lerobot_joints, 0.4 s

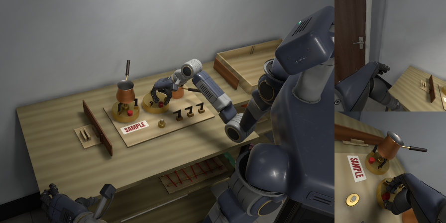R joints 40 24 -17 92 17 -79 -15, 519 -368 73, 0 0 -100, 100 -8 0, 26, tips 15 27 124, 24 67 125, 7 67 125, -10 40 65, -21 39 59. L joints 42 32 -2 99 60 -89 10, 521 311 268, 31 -72 -62, -95 -24 -20, 96, tips 15 12 123, 21 -106 124, 4 -106 125, -13 -107 122, -28 -104 102. Torso joints 578. Base. Camera 160 736 1052, 21 -72 -67, -93 -35 8
{"right_j1.pos": 39.6, "right_j2.pos": 24.0, "right_j3.pos": -16.7, "right_j4.pos": 92.1, "right_j5.pos": 17.2, "right_j6.pos": -79.4, "right_j7.pos": -15.2, "right_grip.pos": 27, "right_thumb_x.pos": 15.1, "right_thumb_y.pos": 26.5, "right_thumb_z.pos": 123.9, "right_index_x.pos": 23.8, "right_index_y.pos": 67.3, "right_index_z.pos": 125.3, "right_middle_x.pos": 6.6, "right_middle_y.pos": 67.2, "right_middle_z.pos": 124.7, "right_ring_x.pos": -9.8, "right_ring_y.pos": 40.2, "right_ring_z.pos": 65.3, "right_little_x.pos": -21.2, "right_little_y.pos": 39.3, "right_little_z.pos": 59.3, "left_j1.pos": 42.5, "left_j2.pos": 31.6, "left_j3.pos": -1.8, "left_j4.pos": 99.4, "left_j5.pos": 60.5, "left_j6.pos": -88.9, "left_j7.pos": 10.2, "left_grip.pos": 100, "left_thumb_x.pos": 15.0, "left_thumb_y.pos": 12.0, "left_thumb_z.pos": 123.1, "left_index_x.pos": 21.1, "left_index_y.pos": -105.6, "left_index_z.pos": 124.2, "left_middle_x.pos": 4.0, "left_middle_y.pos": -106.2, "left_middle_z.pos": 125.3, "left_ring_x.pos": -12.6, "left_ring_y.pos": -106.9, "left_ring_z.pos": 121.5, "left_little_x.pos": -28.1, "left_little_y.pos": -104.4, "left_little_z.pos": 102.2, "t1.pos": 577.5, "forward.pos": 0.0, "left.pos": 0.0, "turn_left.pos": 0.0}

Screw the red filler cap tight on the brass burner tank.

{"right_j1.pos": 44.9, "right_j2.pos": 38.9, "right_j3.pos": -18.2, "right_j4.pos": 70.1, "right_j5.pos": 46.9, "right_j6.pos": -93.9, "right_j7.pos": -66.3, "right_grip.pos": 28, "right_thumb_x.pos": 15.1, "right_thumb_y.pos": 25.5, "right_thumb_z.pos": 123.9, "right_index_x.pos": 23.8, "right_index_y.pos": 67.4, "right_index_z.pos": 125.3, "right_middle_x.pos": 6.6, "right_middle_y.pos": 66.7, "right_middle_z.pos": 124.7, "right_ring_x.pos": -9.8, "right_ring_y.pos": 39.9, "right_ring_z.pos": 65.7, "right_little_x.pos": -20.8, "right_little_y.pos": 39.5, "right_little_z.pos": 59.7, "left_j1.pos": 42.5, "left_j2.pos": 31.6, "left_j3.pos": -1.8, "left_j4.pos": 99.4, "left_j5.pos": 60.5, "left_j6.pos": -88.9, "left_j7.pos": 10.2, "left_grip.pos": 100, "left_thumb_x.pos": 15.0, "left_thumb_y.pos": 11.9, "left_thumb_z.pos": 123.1, "left_index_x.pos": 21.1, "left_index_y.pos": -105.6, "left_index_z.pos": 124.2, "left_middle_x.pos": 4.0, "left_middle_y.pos": -106.2, "left_middle_z.pos": 125.3, "left_ring_x.pos": -12.6, "left_ring_y.pos": -106.9, "left_ring_z.pos": 121.5, "left_little_x.pos": -28.2, "left_little_y.pos": -104.4, "left_little_z.pos": 102.2, "t1.pos": 577.5, "forward.pos": 0.1, "left.pos": 0.0, "turn_left.pos": 0.0}
